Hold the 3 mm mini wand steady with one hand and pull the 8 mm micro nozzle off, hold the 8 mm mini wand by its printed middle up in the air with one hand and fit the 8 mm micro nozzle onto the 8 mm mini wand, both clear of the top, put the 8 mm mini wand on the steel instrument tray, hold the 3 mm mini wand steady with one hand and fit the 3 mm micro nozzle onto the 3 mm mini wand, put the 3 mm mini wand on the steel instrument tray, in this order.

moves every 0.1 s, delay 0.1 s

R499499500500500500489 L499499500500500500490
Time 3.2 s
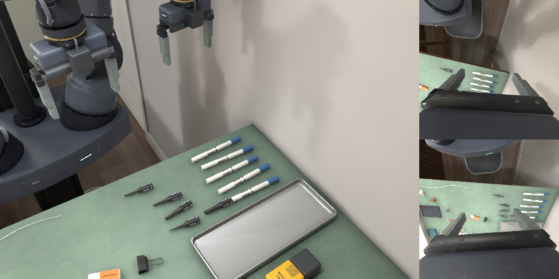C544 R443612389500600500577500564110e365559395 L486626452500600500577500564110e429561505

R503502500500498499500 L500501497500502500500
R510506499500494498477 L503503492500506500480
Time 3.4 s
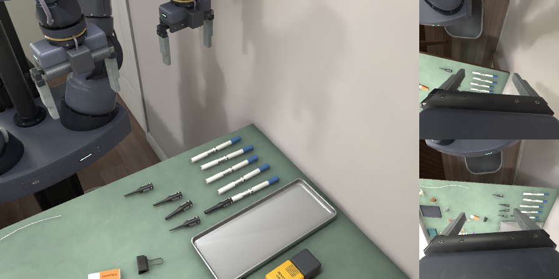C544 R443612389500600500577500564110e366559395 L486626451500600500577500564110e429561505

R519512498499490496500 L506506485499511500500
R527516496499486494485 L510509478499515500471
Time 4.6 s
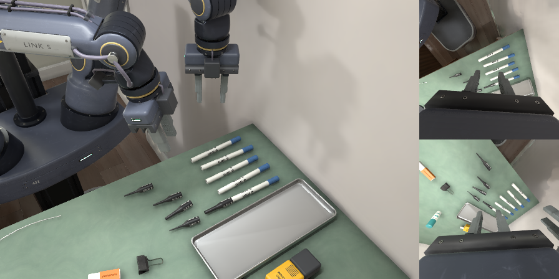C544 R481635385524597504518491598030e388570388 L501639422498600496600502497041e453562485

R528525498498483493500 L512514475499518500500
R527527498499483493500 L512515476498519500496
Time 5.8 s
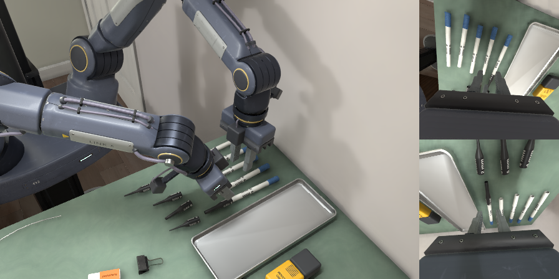C544 R508669383540589523450500587030e408597373 L517664395492600495566501425028e479578460

L508517488499514499500
L505512491499510499500
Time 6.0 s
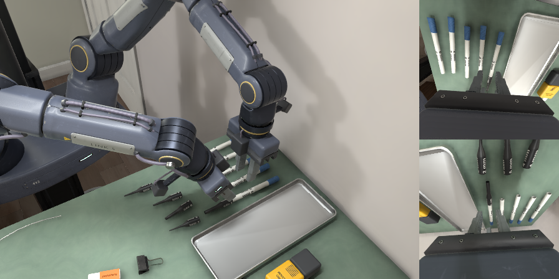C544 R508670383540588524449500586030e409598372 L519668392491599495557501418028e482582457

L503507495499505499500
L500503498500502500500
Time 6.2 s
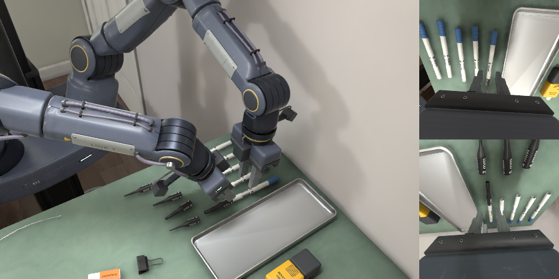C544 R508670383540588524449500586030e409598372 L520670391491599495552500415028e484584455

hold
hold
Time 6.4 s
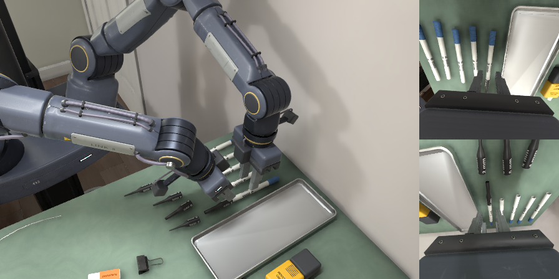C544 R508670383540588524449500586030e409598372 L521671390491599495550500414028e485585454

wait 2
L498497501
R498498501
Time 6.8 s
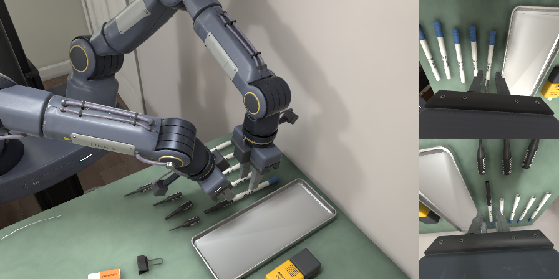C544 R508670383540588524449500586030e409598372 L521671390491599495551500414028e485585454

hold
L498499500
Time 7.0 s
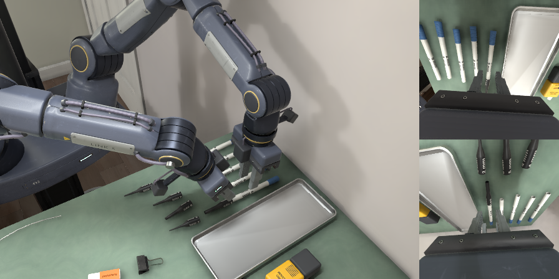C544 R508670383540588524449500586030e409598372 L521671390491599495551500414028e484585455

hold
hold
R498503500 L499503500
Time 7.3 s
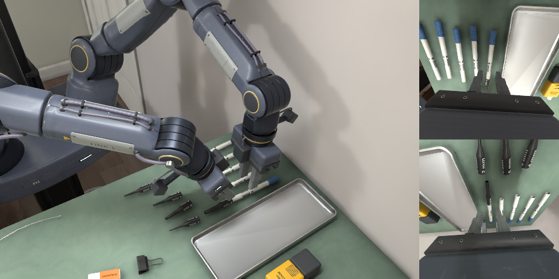C544 R508670383540588524449500586030e408597372 L521671390491599495551500414028e484585455

R499509501 L499509501
R499515501500501499500 L500514501500501500500
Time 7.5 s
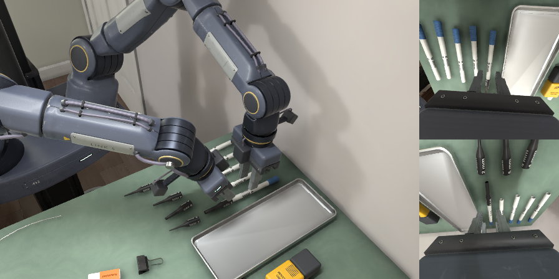C544 R508670383540588524449500586030e409598372 L521671390491599495551500414028e484585455

R500517501 L500517501
R499517501500501500500 L499517501
